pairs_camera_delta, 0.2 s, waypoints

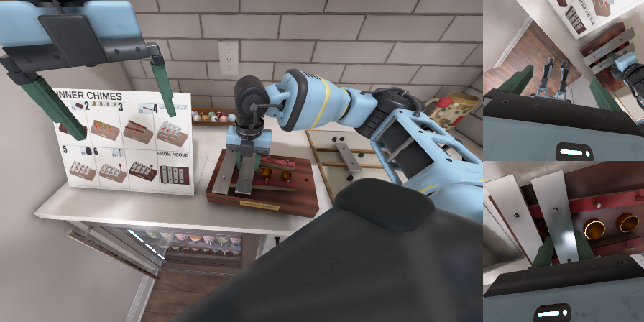R 19 13 487, 0 71 71, 99 12 -12, 41. L -167 -63 235, 0 71 71, 86 -36 36, 110. Base. Camera 439, 0 -71 -71

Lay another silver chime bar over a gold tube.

R: position x=+0 y=+0 z=+0 grip=+15
